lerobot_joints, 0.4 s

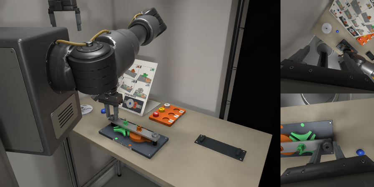R joints 101 17 -127 113 -55 -3 -159, 451 -158 71, 0 0 -100, 33 94 0, 37. L joints 140 -6 -126 68 -76 61 155, 539 51 470, 0 0 -100, 0 -100 0, 110. Torso joints 815. Base. Camera -363 -446 586, 89 16 -42, 17 -99 -2
{"right_j1.pos": 101.0, "right_j2.pos": 17.0, "right_j3.pos": -127.2, "right_j4.pos": 113.2, "right_j5.pos": -54.9, "right_j6.pos": -2.9, "right_j7.pos": -158.9, "right_grip.pos": 34, "left_j1.pos": 140.5, "left_j2.pos": -5.7, "left_j3.pos": -126.1, "left_j4.pos": 68.2, "left_j5.pos": -75.5, "left_j6.pos": 61.0, "left_j7.pos": 154.9, "left_grip.pos": 100, "t1.pos": 815.1, "forward.pos": 0.0, "left.pos": 0.0, "turn_left.pos": 0.0}

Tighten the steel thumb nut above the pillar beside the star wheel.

{"right_j1.pos": 101.0, "right_j2.pos": 16.9, "right_j3.pos": -127.2, "right_j4.pos": 113.0, "right_j5.pos": -55.0, "right_j6.pos": -2.8, "right_j7.pos": -159.1, "right_grip.pos": 0, "left_j1.pos": 140.5, "left_j2.pos": -5.6, "left_j3.pos": -126.0, "left_j4.pos": 68.3, "left_j5.pos": -75.5, "left_j6.pos": 61.0, "left_j7.pos": 154.9, "left_grip.pos": 100, "t1.pos": 815.1, "forward.pos": 0.0, "left.pos": 0.0, "turn_left.pos": 0.0}
